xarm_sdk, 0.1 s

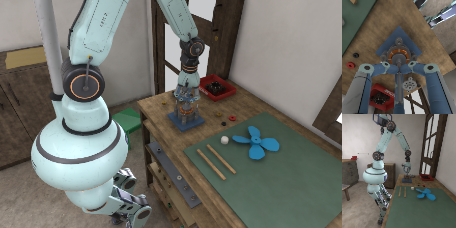R 370 -35 121, 1 3 -100, -25 97 2, 4, tips 0 -10 132, 10 5 132, -8 5 132. Base. Camera -101 -642 666, 42 65 -63, 85 -53 1
arm.set_servo_cartesian([370.1, -34.6, 120.8, 178.6, 1.1, -165.8])
arm.set_gripper_position(26)
arm.move_thumb(0.0, -10.0, 131.7)
arm.move_index(9.6, 4.9, 132.1)
arm.move_middle(-8.4, 4.9, 132.4)
base.move(0.0, 0.0, 0.0)

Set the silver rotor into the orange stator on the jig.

arm.set_servo_cartesian([368.9, -35.1, 121.3, 178.6, 0.8, -165.8])
arm.set_gripper_position(0)
arm.move_thumb(0.0, -0.1, 124.7)
arm.move_index(-6.3, -2.2, 119.2)
arm.move_middle(6.5, -4.1, 119.3)
